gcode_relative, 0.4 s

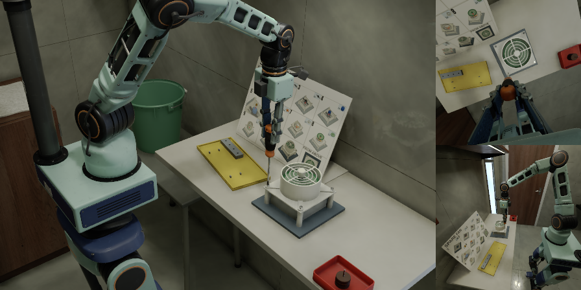R 435 -159 259, 0 -1 -100, -13 -99 1, 31. Base. Camera -381 -992 955, 51 67 -54, 80 -61 0

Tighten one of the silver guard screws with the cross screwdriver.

G91 G1 X0.7 Y0.9 Z-8.4 A0.3 B-0.3 C-25.2 S0.4
